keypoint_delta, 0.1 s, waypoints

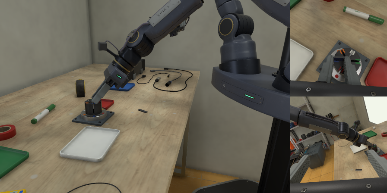R 96 38 997, -30 7 -95, -90 30 31, 110. L -155 242 673, -63 76 -16, -23 1 97, 19. Camera 319, 0 33 94, 100 -1 0

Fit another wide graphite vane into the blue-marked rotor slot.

R500500500500500500500500500 L494494497513510500511511509
